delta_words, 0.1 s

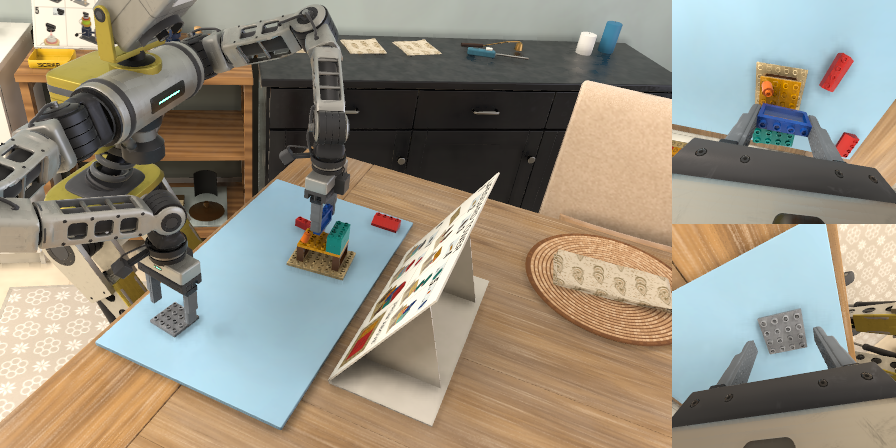R -238 788 815, 0 100 0, -83 0 56, 79. L 31 722 1037, 0 100 0, 39 0 92, 63. Base. Camera 835, 5 58 81, 100 -8 0

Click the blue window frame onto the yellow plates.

R right 0 L left 3 down 9 near 8 ccw 4 close 10 B500500500
